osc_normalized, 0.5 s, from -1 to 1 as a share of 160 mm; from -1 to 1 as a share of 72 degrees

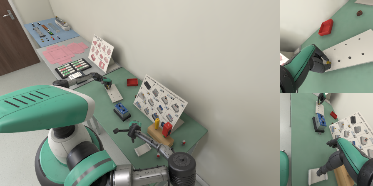R 336 11 133, 1 0 -100, 62 78 1, 96, tips 15 -12 123, 21 106 124, 4 106 125, -13 107 122, -28 104 102. L 494 600 39, -1 1 -100, -100 -1 1, 2, tips 15 -34 125, 16 -58 127, 7 -44 75, -10 -40 66, -22 -39 59. Base. Camera 26 -442 1036, 45 55 -70, 77 -64 -1

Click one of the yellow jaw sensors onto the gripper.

[0.000, 0.000, 0.000, 0.000, 0.000, 0.000, -1.00, 0.000, 0.000, 0.000, 0.000, 0.000, 0.000, 0.000, 0.000, 0.000, 0.000, 0.000, 0.000, 0.000, 0.000, 0.000, 0.002, -0.020, 0.128, 0.000, 0.000, -0.014, 1.00, 0.005, -0.065, -0.013, 0.005, 0.056, -0.018, 0.000, 0.001, -0.035, -0.004, 0.000, -0.032, 0.008, -0.005, -0.026, 0.000, 0.000, 0.000]
